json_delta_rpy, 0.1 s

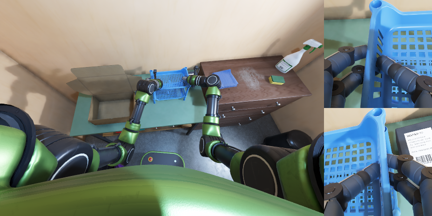R 680 -132 983, 71 23 -66, 19 -97 -14, 0, tips 0 -4 144, 12 12 146, -12 8 146. L 633 108 982, 70 28 -65, 19 -96 -20, 0, tips 0 6 144, 12 -18 147, -12 -3 145. Base. Camera 97 4 1661, 43 3 -90, 7 -100 0

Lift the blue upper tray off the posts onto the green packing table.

{"right": {"position": {"x": -26.8, "y": -2.7, "z": -0.3}, "rotation": {"roll": 0.0, "pitch": 0.0, "yaw": -0.3}, "thumb": {"thumb_x": 0.0, "thumb_y": 1.5, "thumb_z": -1.0}}, "left": {"position": {"x": -25.8, "y": -2.5, "z": -0.8}, "rotation": {"roll": 0.2, "pitch": 0.0, "yaw": -0.3}}}
